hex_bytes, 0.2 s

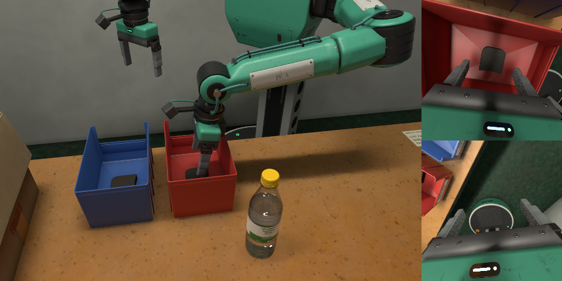R -194 389 842, 0 100 0, -81 0 59, 110. L -32 522 603, -18 98 -2, -16 -1 99, 86. Camera 607, 0 61 79, 100 1 0

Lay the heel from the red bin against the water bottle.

8008008008008008000007C981E94380080080037D
